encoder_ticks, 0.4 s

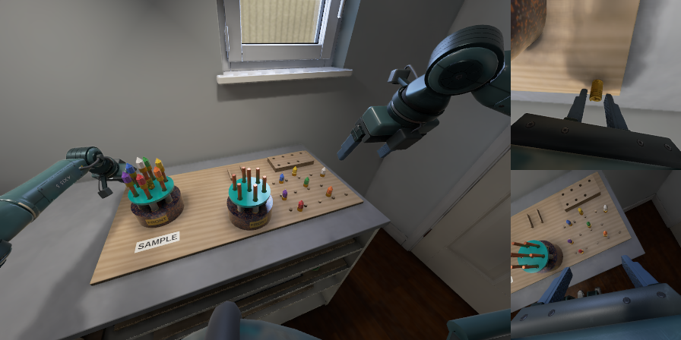R joints 110 73 -82 122 89 -93 -129, 429 -306 285, 44 -1 -90, -3 -100 0, 90. L joints 69 36 -62 43 -110 57 -4, 706 389 50, 52 -6 -85, 11 99 0, 32. Torso joints 401. Base. Head -8 36. Camera 116 -12 494, 80 -11 -59, -14 -99 0
3302,2873,1111,3438,3060,989,579,90,2838,2461,1346,2537,793,2694,2000,32,401,0,0,2048,1958,2461

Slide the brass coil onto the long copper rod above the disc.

3302,2873,1111,3438,3060,989,579,90,2834,2457,1346,2530,794,2685,1996,15,401,0,0,2048,1957,2461
